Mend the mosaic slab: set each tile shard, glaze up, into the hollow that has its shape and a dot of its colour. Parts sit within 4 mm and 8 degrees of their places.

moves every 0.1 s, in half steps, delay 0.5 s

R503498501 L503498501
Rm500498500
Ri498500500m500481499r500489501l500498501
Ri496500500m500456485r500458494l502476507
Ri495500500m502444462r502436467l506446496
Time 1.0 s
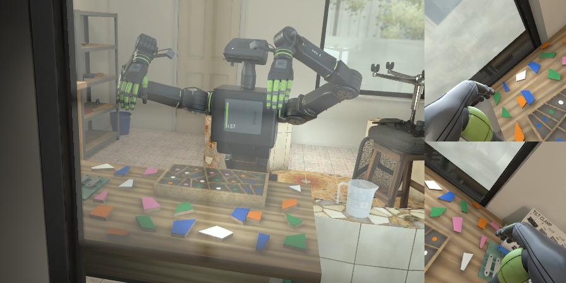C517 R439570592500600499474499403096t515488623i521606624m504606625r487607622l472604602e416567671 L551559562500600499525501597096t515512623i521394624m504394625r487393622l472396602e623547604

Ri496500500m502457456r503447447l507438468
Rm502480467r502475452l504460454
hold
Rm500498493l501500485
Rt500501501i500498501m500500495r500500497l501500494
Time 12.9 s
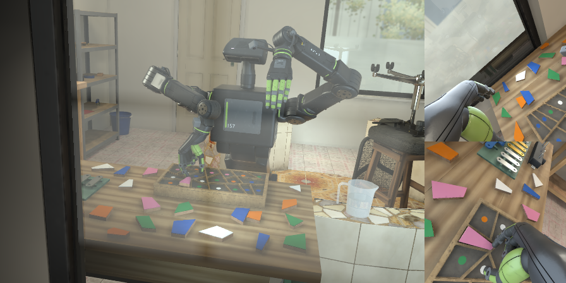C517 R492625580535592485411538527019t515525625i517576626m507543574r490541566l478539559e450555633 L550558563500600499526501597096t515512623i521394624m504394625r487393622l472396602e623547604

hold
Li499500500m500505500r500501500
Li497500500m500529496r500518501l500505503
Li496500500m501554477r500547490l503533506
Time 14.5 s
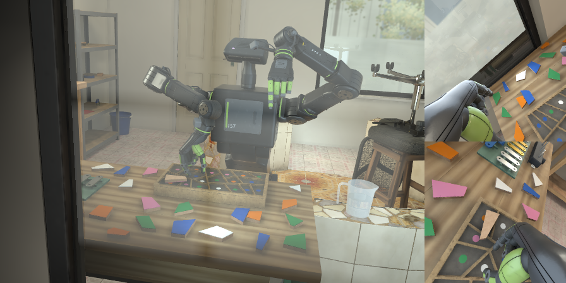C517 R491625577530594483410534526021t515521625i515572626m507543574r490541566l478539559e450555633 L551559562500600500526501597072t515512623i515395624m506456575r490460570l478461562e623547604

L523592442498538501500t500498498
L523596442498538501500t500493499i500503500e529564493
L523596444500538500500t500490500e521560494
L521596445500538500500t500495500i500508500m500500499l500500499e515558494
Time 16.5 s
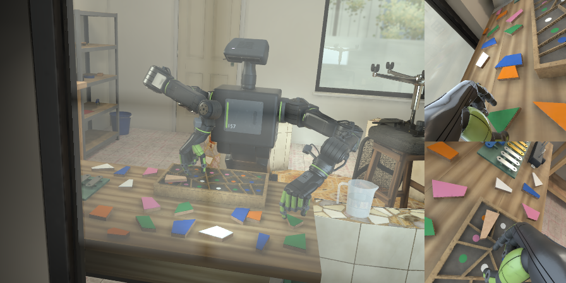C517 R491625577530594483410534526021t515521625i515572626m507543574r490541566l478539559e450555634 L568634521499600500592501539032t515486624i515421625m506457574r490460566l478461560e625592594

L498494505
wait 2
L499500503t501497500i500501500
L500512500497500499500t501493500i500505500
L500526500t500494500
L501520502t500495500i500505500
Lt500496500i500505500
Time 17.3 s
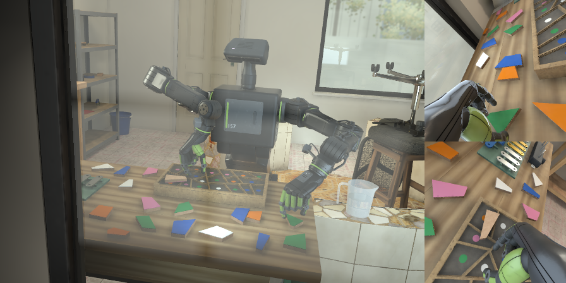C517 R491625577530594483410534526021t515521625i515572626m507543574r490541566l478539559e450555634 L567634521499600499592501539032t515486624i515421625m506457574r490460566l478461560e626592594

Lt500496500i500505500
Lt500496500i500505500
Lt500499500i500502500
Lt500495499i500506499m500500498r500500498l501500499
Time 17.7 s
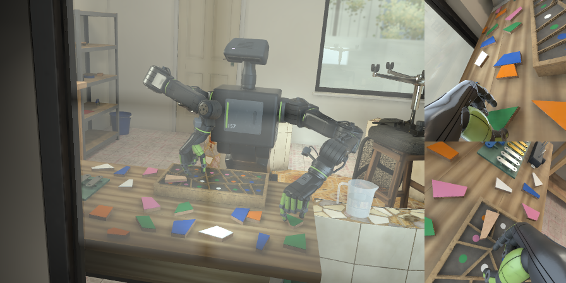C517 R491625577530594483410534526021t515521625i515572626m507543574r490541566l478539559e450555634 L568637521500600499592501539025t515481625i515424625m506457574r490460566l478461560e626594594

Lt500494498m500500497r500500497l501500497
Lt500492498i500508498m500500497
Li501508498m500500497r500500497
L499494503m500500497r500500497l501500498
L498478507t501492499i501508499m500500497l501499498e502486499
L496458517498498501500m500500497r500500497l501499498e514474503
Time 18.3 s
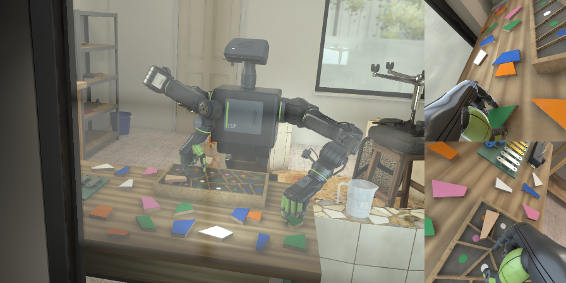C517 R491625577530594483410534526021t515521625i515572626m507543574r490541566l478539559e450555634 L568638520500600498592501539020t515478625i515428626m506457574r490460566l478461559e626594594

L489436545498490501500t501491499m500500497l500500498e538472515
L482426576500484500500i501509498m500500497r500499497l500500498e555468526
L477430601500478500500i501510498m500500497l500500498
L472442616500474500500t500490498i501511498m500499498r500499498l500499498
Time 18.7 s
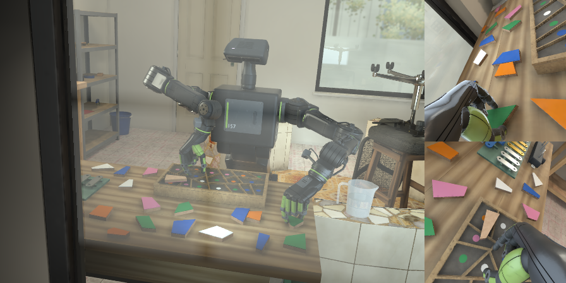C517 R491625577530594483410534526021t515521625i515572626m507543574r490541566l478539559e450555634 L568638520500600498592501539019t515477624i515430625m506457570r490460562l479461556e626594594

L467456626502472499500t501488497i502512497m500499498r500499498
L467470631503472501500l500499499
L466480633503472501500m500499499r499499499l500499499
L468488633503472501500r499499499
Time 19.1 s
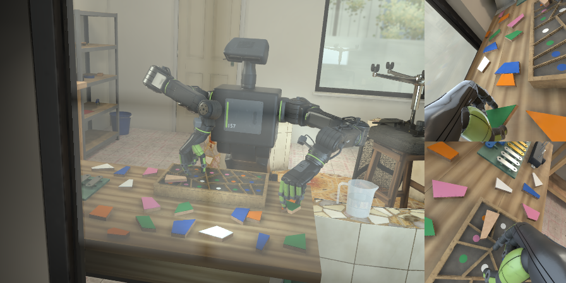C517 R491625577530594483410534526021t515521625i515572626m507543574r490541566l478539559e450555634 L566627529500600498589501545019t515477624i515429626m506457566r490460559l479460554e634588598

L467500631502470499500e494482496
L469512624502472499500e479482485
L474528604502478499500e472490479
L481540578503482501500
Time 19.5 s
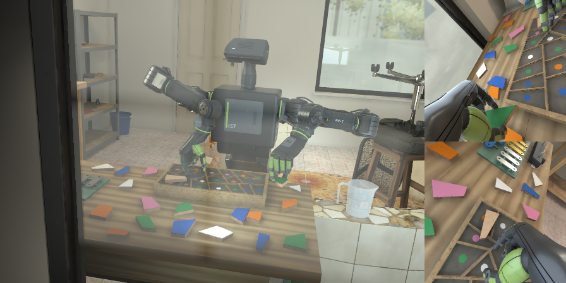C517 R491625578530594483410534526021t515521625i515572626m507543574r490541566l478539559e450555634 L559617555500600497578502562019t515477624i516430625m506456564r490459557l479459552e645583605

L488538547
L493530522502496499500
L497516508
hold
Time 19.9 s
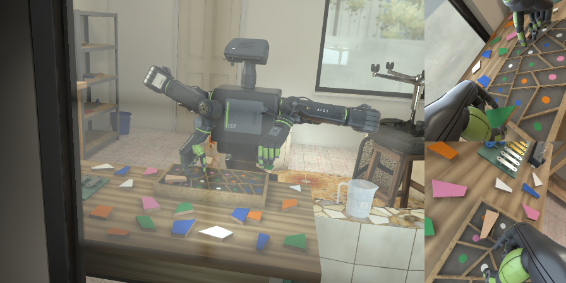C517 R491625578530594483410534526021t515521625i515572626m507543574r490541566l478539559e450555633 L552617582500600497564502577019t515477624i516430625m506455563r490458556l478459551e644579605

hold
hold
L501504502500498500500t501490498i500509498r500499500
L500510500t501492499i500508499
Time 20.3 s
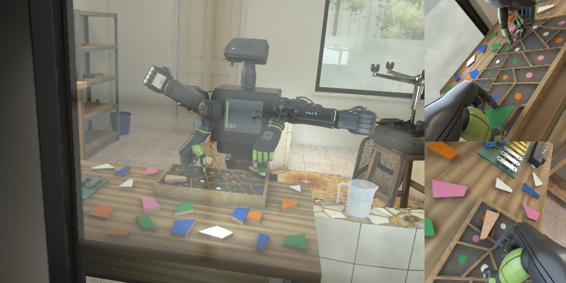C517 R491625577530594483410534526021t515521625i515572626m507543574r490541566l478539559e451555633 L550625593500600498557502582019t515477624i516430625m506455563r490458556l478459551e640581601

L500510500501498502500t501493499i500507499
L501506502t501494499i501506499m500501501r500500501l500500501
Lm500501502
L499500503t500494499m500501503r500501502l501501502
Lt500495499i500505499r500501502l501501502
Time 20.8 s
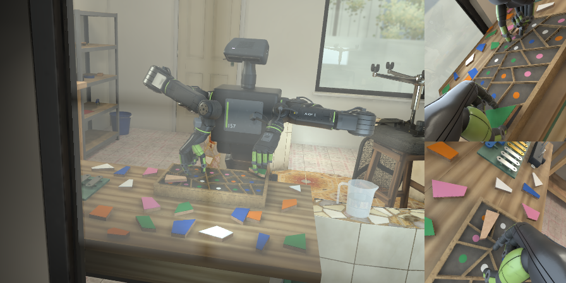C517 R491625577530594483410534526021t515521625i515572626m507543574r490541566l478539559e450555633 L550627593500600499556501583019t515477624i516430625m506455563r490458556l478459551e639582601

Lm500500502
Lt500496499i500504499
L499498503497500499500t500499500i500501500m500500499
L499494503t500501500i501499500m500500499r500500499l500500499
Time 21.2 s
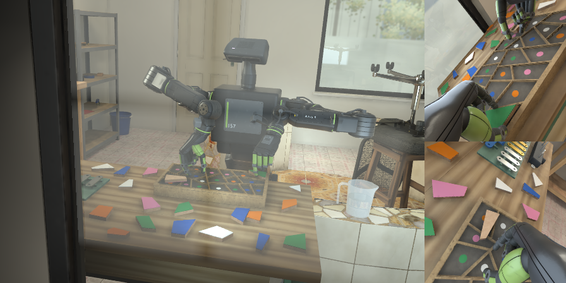C517 R491625577530594483410534526021t515521625i515572626m507543574r490541566l478539559e450555633 L550629593499600499556501583019t516477624i515429626m506456564r490457557l478459552e640583601

L500484500t500503500i501497500
L502472495500506500500t500505500i500495500
L516466468499524498500t500513500i500486500m500500504r500500502l500500502
L529468442501542497500i500488500m500500506r500501504l500500503
